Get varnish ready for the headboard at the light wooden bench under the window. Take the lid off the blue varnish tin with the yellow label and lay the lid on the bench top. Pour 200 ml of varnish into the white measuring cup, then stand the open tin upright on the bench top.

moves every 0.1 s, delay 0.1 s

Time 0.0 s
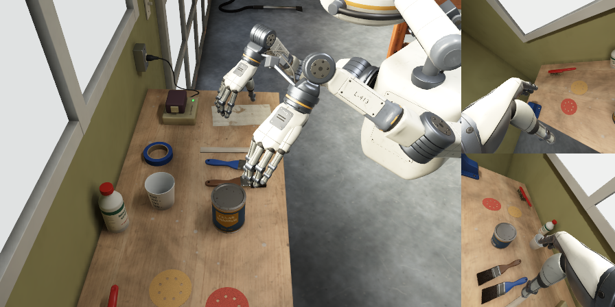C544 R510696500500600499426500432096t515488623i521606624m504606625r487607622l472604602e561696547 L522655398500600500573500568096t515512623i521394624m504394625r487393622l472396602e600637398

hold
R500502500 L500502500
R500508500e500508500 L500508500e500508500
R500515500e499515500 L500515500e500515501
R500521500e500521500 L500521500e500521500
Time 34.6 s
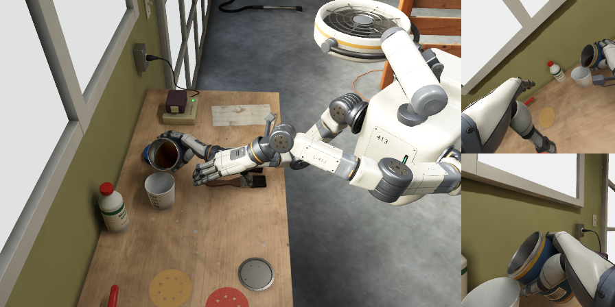C544 R450743495413549493459437566096t515490623i521609621m504607626r488607621l471605602e563755505 L498702426480598500598520500096t515524616i521382618m504381618r487381614l472386595e594675404

hold
hold
hold
hold
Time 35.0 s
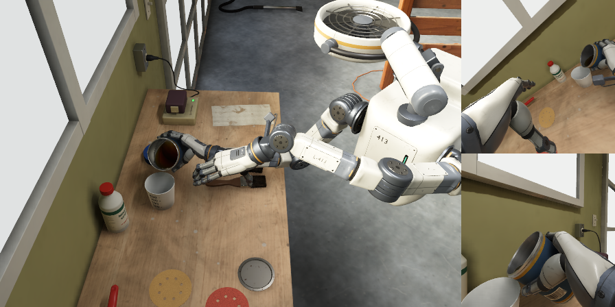C544 R450743495413549493459437566096t515490623i521609621m504607626r488608621l471605602e563755505 L498702426480598500598520500096t515524616i521382618m504381618r487381614l472386595e594675404

hold
hold
hold
hold
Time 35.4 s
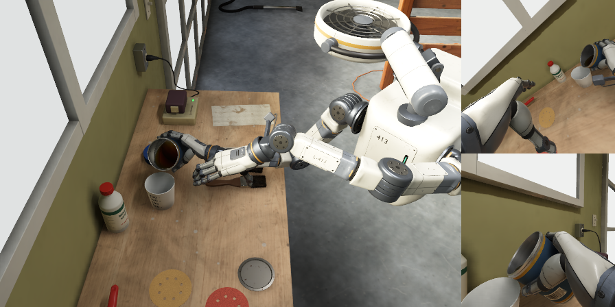C544 R450743495413549493459437566096t515490623i521609621m504607626r488607621l471605602e563755505 L498702426480598500598520500096t515524616i521382618m504381618r487381614l472386595e594675404

R500499499502500499500
R500499498503500499500
R500498497505500498500
R501498496507500498500
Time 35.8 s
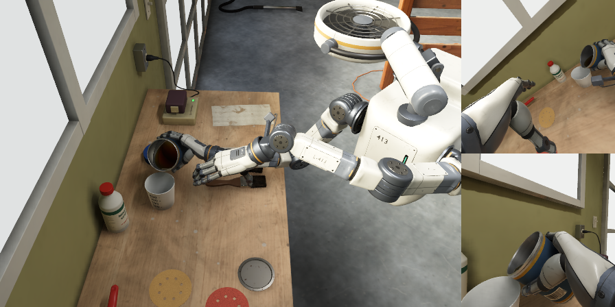C544 R449744494414551495457435563096t515490623i521609621m504607626r488607621l471605602e562755505 L498702426480598500598520500096t515524616i521382618m504381618r487381614l472386595e594675404

R501497495507500498500
R500498495507500498500
R499497496506500498500
R500497498505500498500t501535504i500485505m500483500r500495501
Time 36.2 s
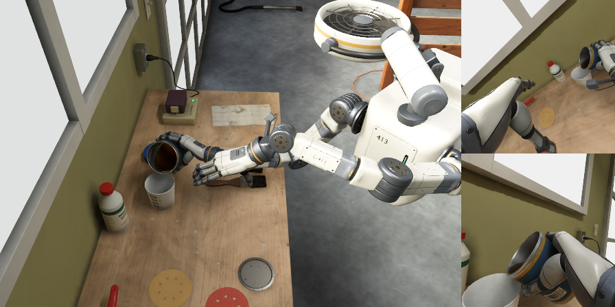C544 R449743492416554500455431556096t515490623i521609621m504607626r488607621l471605602e561754504 L498702426480598500598520500096t515524616i521382618m504381618r487381614l472386595e594675404

R500497499504500499500
R501497499503500499500
R500497499503500499500
R500497499504500499500
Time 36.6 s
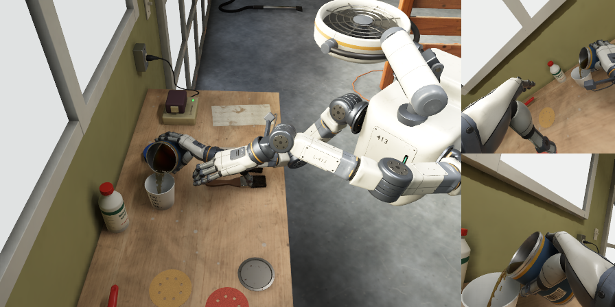C544 R449742492417555502454429553096t517489623i521609622m504606626r487607621l471604602e560754505 L498702426480598500598520500096t515524616i521382618m504381618r487381614l472386595e594675404

R500497499504500499500
R500497499503500499500
R500497499504500499500
R501497499504500499500
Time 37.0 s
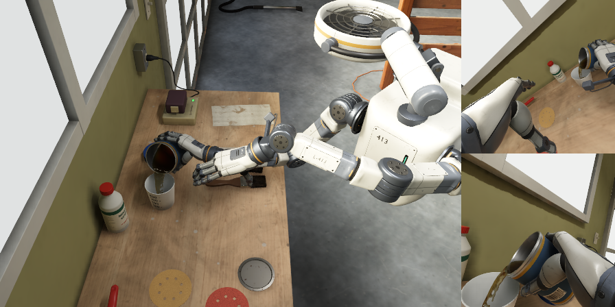C544 R449742492418557505453427550096t517489623i521609622m504606626r487607621l471604602e560753505 L498702426480598500598520500096t515524616i521382618m504381618r487381614l472386595e594675404

R501497498504500499500
R500497498503500499500
R500497499503500499500
R500497499504500499500
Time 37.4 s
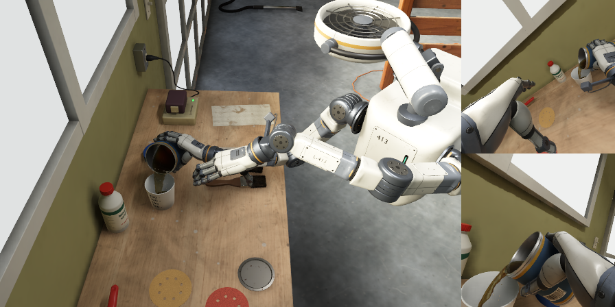C544 R449741491418557508452425546096t517489623i521609622m504606626r487607621l471604602e559753505 L498702426480598500598520500096t515524616i521382618m504381618r487381614l472386595e594675404

R500497499504500499500
R500497499503500499500
R500498499503500499500
R500497499504500499500
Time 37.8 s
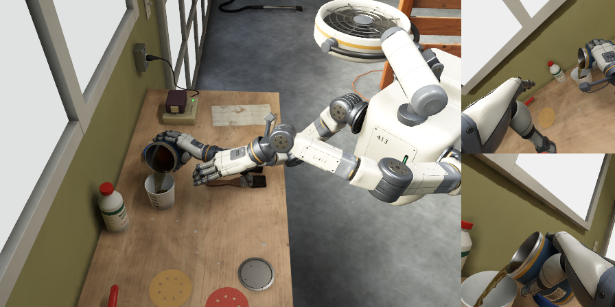C544 R449740491419558510451424542096t517489623i521609622m504606626r487607621l471604602e558752505 L498702426480598500598520500096t515524616i521382618m504381618r487381614l472386595e594675404

R500497499504500499500
R500497498503500499500
R501498499502500499500
R501499500502500499500
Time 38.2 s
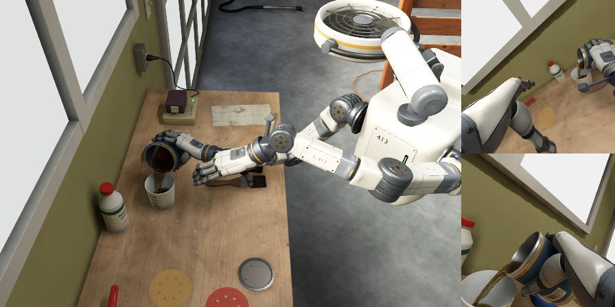C544 R449740490420559513449423539096t517489623i521609622m504606626r487607621l471604602e557752505 L498702426480598500598520500096t515524616i521382618m504381618r487381614l472386595e594675404

hold
R500499500
hold
hold
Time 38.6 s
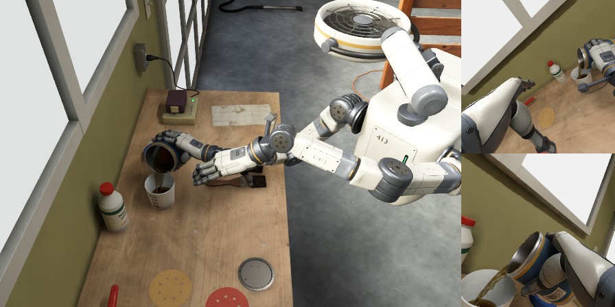C544 R449739490421559514449423538096t517489623i521609622m504606626r487607621l471604602e557752506 L498702426480598500598520500096t515524616i521382618m504381618r487381614l472386595e594675404

hold
hold
hold
hold
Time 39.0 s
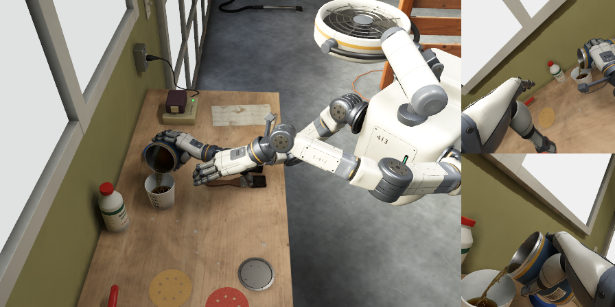C544 R449739490421559514449423538096t517489623i521609622m504606626r487607621l471604602e557752506 L498702426480598500598520500096t515524616i521382618m504381618r487381614l472386595e594675404

hold
hold
hold
R501500500498500501500
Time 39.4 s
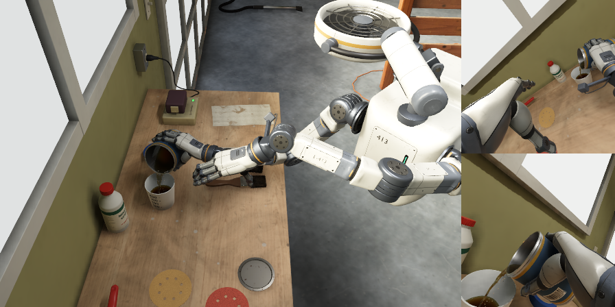C544 R449739490421559514449423538096t517489623i521609622m504606626r487607621l471604602e557752506 L498702426480598500598520500096t515524616i521381618m504381618r487381614l472386595e594675404

R501502501496500502500
R501504503493500502500
R502505504489500503500e505502501
R502505505486500504500
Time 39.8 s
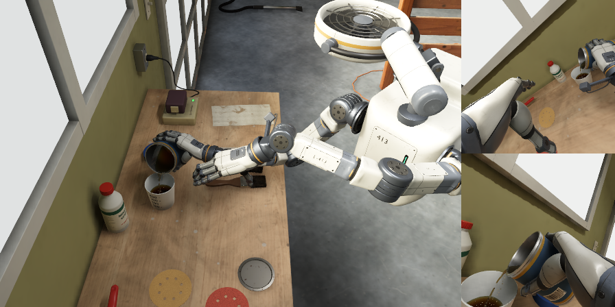C544 R449741491419558509451425544096t517489623i521609622m504606626r487607621l471604602e558753505 L498702426480598500598520500096t515524616i521381618m504381618r487381614l472386595e594675404

R503504507485500505500
R503503508485500505500
R504501510484500505500 L500500500
R505501513483500506500
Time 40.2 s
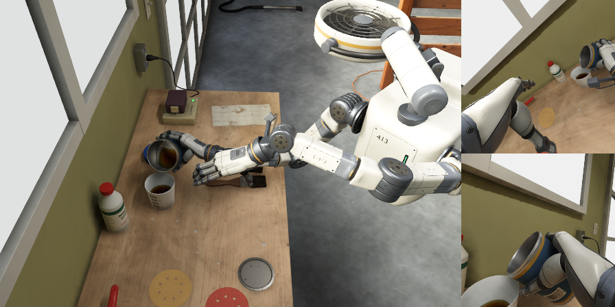C544 R450742494415552496457434561096t517489623i521609622m504606626r487607621l471604602e562754505 L498702426480598500598520500096t515524616i521381618m504381618r487381614l472386595e594675404

R505501515484500506500
R505501517484500505500
R506501517484500505500e510503505
R508502514484499505500
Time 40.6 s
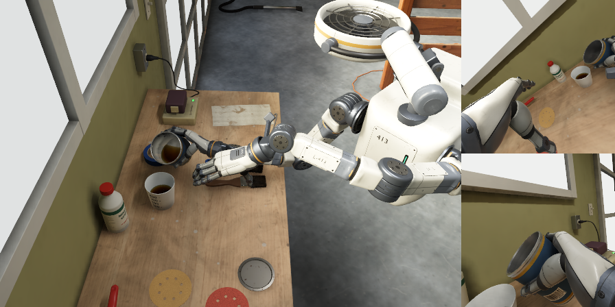C544 R452743500411542484462448576096t517489623i521609622m503606626r487607621l471604602e566756505 L498702426480598500598520500096t515524616i521381618m504381618r487381614l472386595e594675404

R510502509485498504500
R514502500487494502500
R519503490489490500500
R523503481491487499500
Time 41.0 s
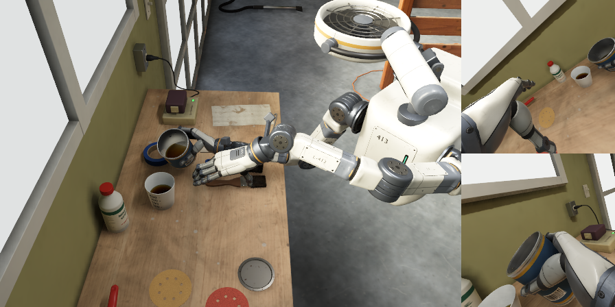C544 R457743502410533470459464583096t517489623i521609622m503606626r487607621l471605602e572758508 L498702426480598500598520500096t515524616i521381618m504381618r487381614l472386595e594675404

R526503475492485499500e521499523
R526503473492484498500e520497525
R526503472492484498500e518495524
R525503472493484498500e516493522
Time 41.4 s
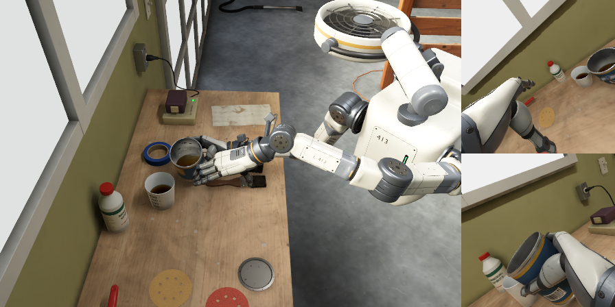C544 R469745490421529447440475576096t517489623i521609622m503606626r487607621l471605602e582758517 L498702426480598500598520500096t515524616i521381618m504381618r487381614l472386595e594675404

R525503473493484498500e514492521
R525503472493484498500e511492520
R525504472493484498500e509491519
R524504472492484499500e507491517
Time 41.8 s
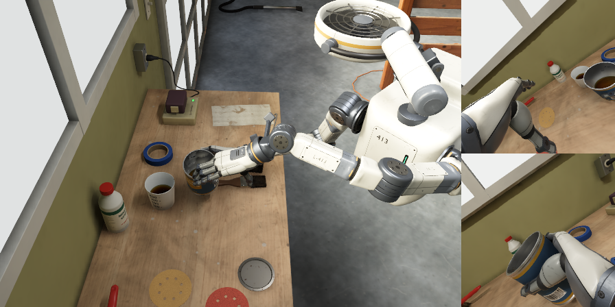C544 R480746477437524427423485562096t517489623i521609622m503606626r487607621l471605602e588755525 L498702426480598500598520500096t515524616i521381618m504381618r487381614l472386595e594675404

R524503473492484499500
R523505473493484498500
R523506473493484498500
R521508476493485498500
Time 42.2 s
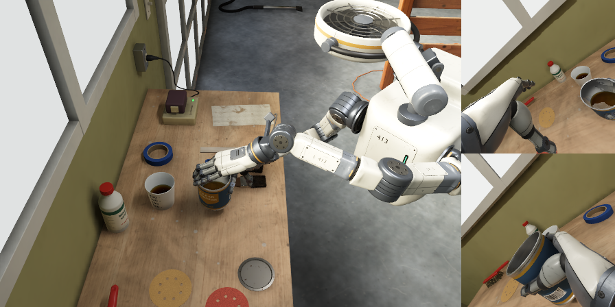C544 R491748464457516411410493543096t517489623i521609622m503606626r487607621l471605602e590751532 L498702426480598500598521500096t515524616i521381618m504381618r487381614l472386595e594675404

R520510479493485498500
R518512483494486498500
R514512486495489499500
R510509490496492499500
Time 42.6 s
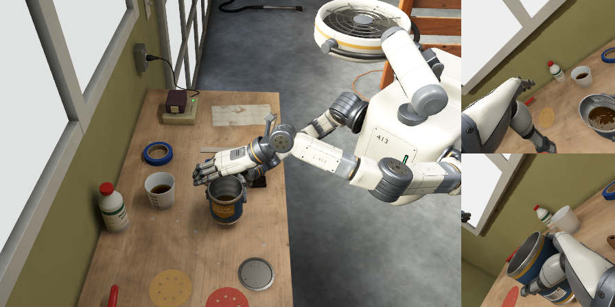C544 R501753454478506403402499522096t517489623i521609622m503606626r487607621l471605602e588748537 L498702426479598500598521500096t515524616i521381618m504381618r487381614l472386595e594675404

R507505493497494499500
R503502497
hold
R500499500
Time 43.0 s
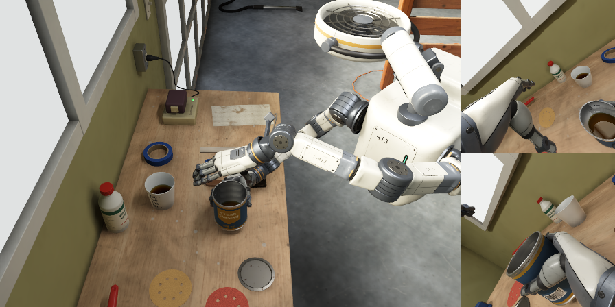C544 R503754452483504401401500517096t517489623i521609622m503606626r487607621l471605602e586747537 L498702426479598500598521500096t515524616i521381618m504381618r487381614l472386595e594675404

hold
R500500500
R500502500500500501500
R501505501
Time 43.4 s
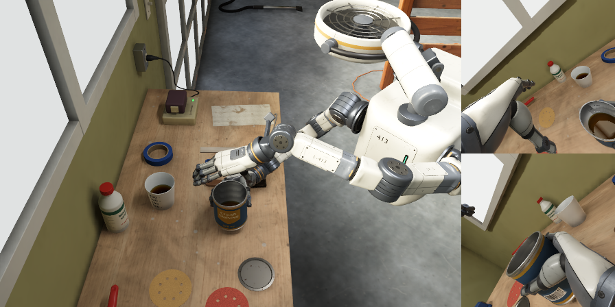C544 R503754452483504401401500517096t517489623i521609622m503606626r487607621l471605602e586747537 L498702426479598500598521500096t515524616i521380618m504381618r487381614l472386595e594675404

R501509501501500502500
R500512501502500502500
R500510501501500502500
R501508501
